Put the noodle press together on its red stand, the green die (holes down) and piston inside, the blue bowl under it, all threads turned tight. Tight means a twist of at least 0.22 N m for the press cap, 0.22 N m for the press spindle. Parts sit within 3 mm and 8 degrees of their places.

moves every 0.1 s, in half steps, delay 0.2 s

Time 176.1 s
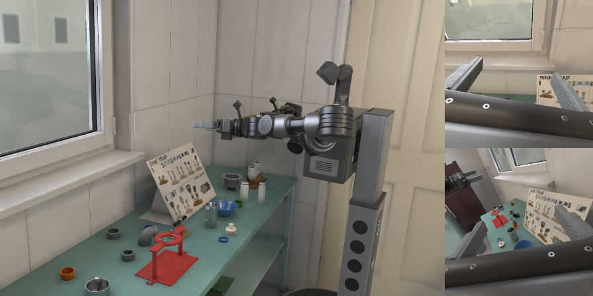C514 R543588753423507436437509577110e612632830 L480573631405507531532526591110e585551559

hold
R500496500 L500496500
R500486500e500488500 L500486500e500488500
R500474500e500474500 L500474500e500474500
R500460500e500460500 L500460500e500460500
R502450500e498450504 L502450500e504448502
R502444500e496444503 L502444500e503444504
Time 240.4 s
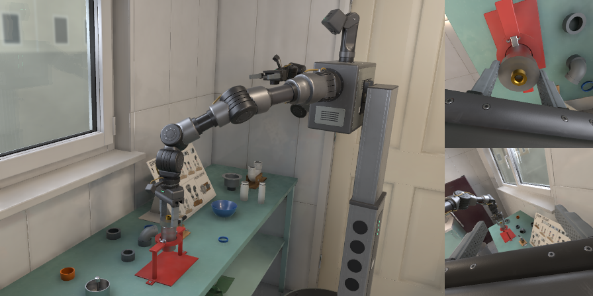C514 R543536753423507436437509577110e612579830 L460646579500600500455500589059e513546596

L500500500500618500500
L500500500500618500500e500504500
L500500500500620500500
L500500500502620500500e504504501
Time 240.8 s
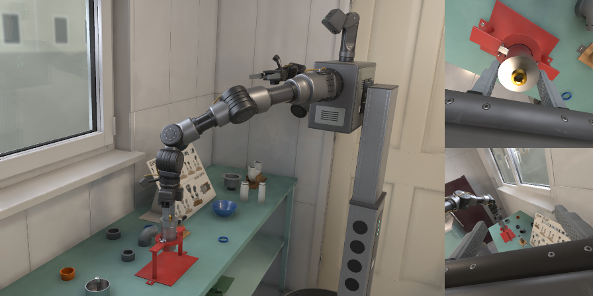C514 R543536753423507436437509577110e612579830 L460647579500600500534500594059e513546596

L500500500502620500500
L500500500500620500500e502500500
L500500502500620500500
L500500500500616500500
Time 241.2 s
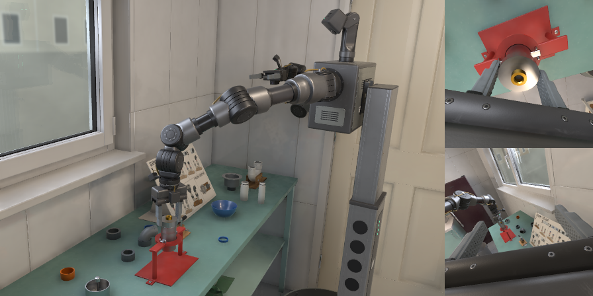C514 R543536753423507436437509577110e612579830 L460647579500600500596500530059e513546596

L500500500500608500500
L500500500500574500500
L500500500500536500500
hold
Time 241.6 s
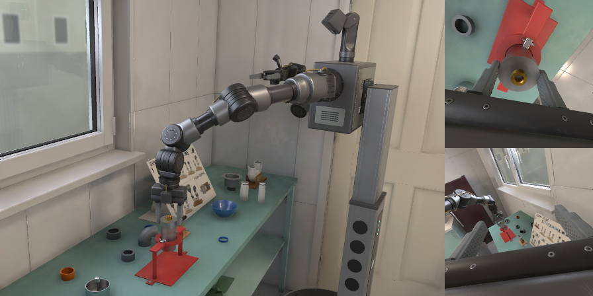C514 R543536753423507436437509577110e612579830 L460647579500600500596500470059e513544596

hold
L500500500500500500512
hold
hold
hold
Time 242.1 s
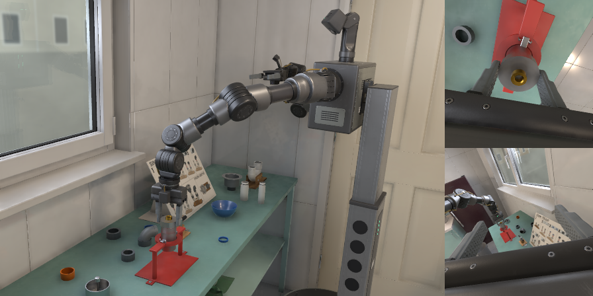C514 R543536753423507436437509577110e612579830 L460647579500600500594500466059e512544596

L502500500500496500500
L500498500500462500500
L500498500500418500500
L500500500500388500500
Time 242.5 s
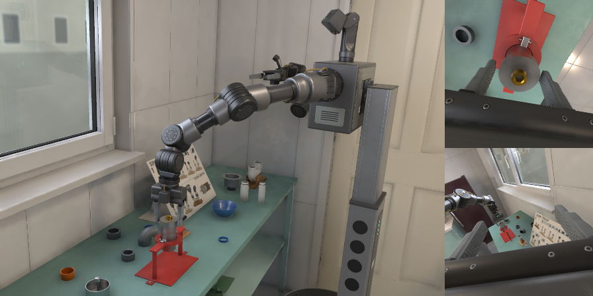C514 R543536753423507436437509577110e612579830 L460647579500600500597500474071e512544596

L500500500500380500500
L500500500500378500500
L500498500500378500500
L502500500500378500500
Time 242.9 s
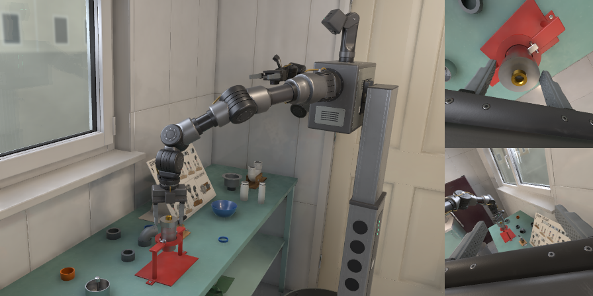C514 R543536753423507436437509577110e612579830 L459647579500600500586500551071e513547596

L502500500500380500500
L500500500500378500500
L500500500500380500500
L500500500500380500500
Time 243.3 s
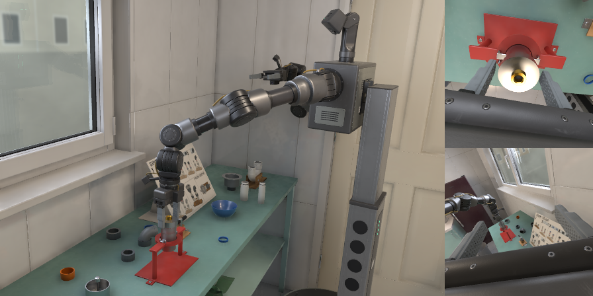C514 R543536753423507436437509577110e612579830 L460647579500600500530500595071e513550597

L500500500500378500500
L500500500500378500500
L500500500500380500500
L500498502500380500500
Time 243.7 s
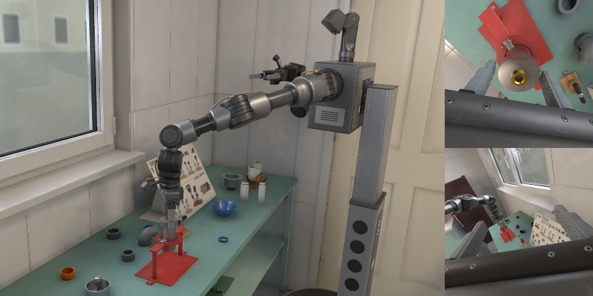C514 R543536753423507436437509577110e612579830 L459647579499600500441499580071e513553598

L502498500500378500500
L502500500500378498500e492506519
L502500500500380498500
L500498502500380500500e492506515
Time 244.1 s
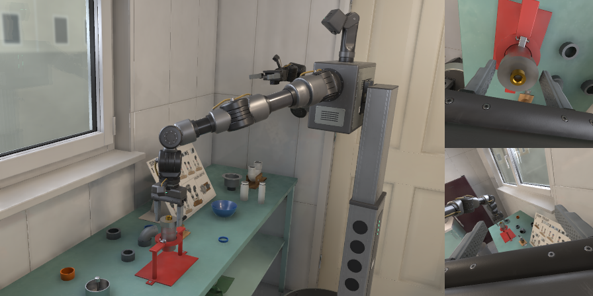C514 R543536753423507436437509577110e612579830 L460647578500600500400500510071e512555600

L502500500498378500500e500500500
L500500500500378500500e500498498
L500500500500380500500e498498502
L500500500500378500500e498498502
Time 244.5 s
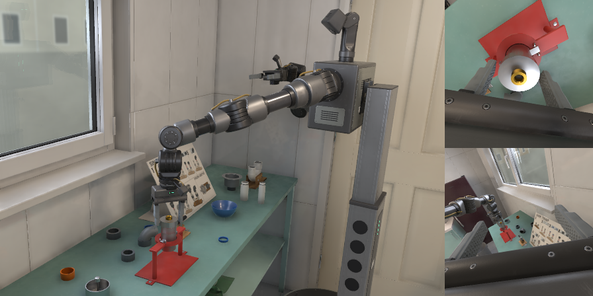C514 R543536753423507436437509577110e612579830 L460647579500600499419500442071e511556602

L502498502500378500500e500502502
L502498502500378500500e500502502
L502500500500378500500e500500498
L500500500500380500500e501496496
